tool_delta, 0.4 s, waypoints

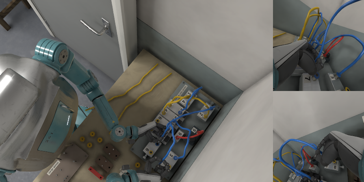R 100 1194 25, 56 30 77, 81 0 -59, 0, tips 17 38 107, 19 54 109, 6 45 63. L 117 1320 124, 79 32 -52, -55 0 -84, 0, tips 18 -38 104, 19 -54 106, 7 -45 63. Base. Camera 1406, -1 97 26, 100 1 0

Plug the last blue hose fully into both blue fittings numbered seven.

R499500500t505528476i507472475m500500501 L503499500500501500500t502481488i504520487m500499499 B500500500
